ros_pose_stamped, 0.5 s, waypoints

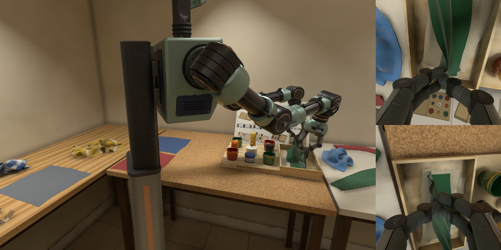R 610 -29 118, -12 20 -97, -79 57 21, 0, tips 0 -5 144, 12 7 145, -12 5 146. L 700 128 120, 18 -4 -98, -80 58 -17, 0, tips 0 9 146, 12 -1 147, -12 -2 146. Base. Camera -147 -764 510, 26 93 -28, 96 -28 -2
right_pose: {position: {x: 0.6096, y: -0.0287, z: 0.1182}, orientation: {x: 0.449, y: -0.886, z: -0.117, w: 0.006}}
right_gripper: {position: 0.0000}
right_thumb: {thumb_x: 0.0000, thumb_y: -0.0053, thumb_z: 0.1438}
right_index: {index_x: 0.0115, index_y: 0.0071, index_z: 0.1455}
right_middle: {middle_x: -0.0115, middle_y: 0.0053, middle_z: 0.1456}
left_pose: {position: {x: 0.7003, y: 0.1281, z: 0.1197}, orientation: {x: -0.455, y: 0.886, z: -0.058, w: 0.074}}
left_gripper: {position: 0.0000}
left_thumb: {thumb_x: 0.0000, thumb_y: 0.0086, thumb_z: 0.1455}
left_index: {index_x: 0.0115, index_y: -0.0005, index_z: 0.1467}
left_middle: {middle_x: -0.0115, middle_y: -0.0024, middle_z: 0.1461}
base: {forward: 0.0000, left: 0.0000, turn_left: 0.000}

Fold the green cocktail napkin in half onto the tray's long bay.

right_pose: {position: {x: 0.5855, y: -0.0101, z: 0.1211}, orientation: {x: 0.443, y: -0.880, z: -0.165, w: 0.041}}
right_thumb: {thumb_x: 0.0000, thumb_y: -0.0006, thumb_z: 0.1415}
right_index: {index_x: 0.0115, index_y: 0.0034, index_z: 0.1443}
right_middle: {middle_x: -0.0115, middle_y: 0.0020, middle_z: 0.1436}
left_pose: {position: {x: 0.6775, y: 0.1462, z: 0.1278}, orientation: {x: -0.456, y: 0.889, z: -0.026, w: 0.037}}
left_thumb: {thumb_x: 0.0000, thumb_y: 0.0004, thumb_z: 0.1419}
left_index: {index_x: 0.0115, index_y: 0.0062, index_z: 0.1434}
left_middle: {middle_x: -0.0115, middle_y: 0.0030, middle_z: 0.1435}
base: {forward: -0.0001, left: -0.0001, turn_left: 0.000}
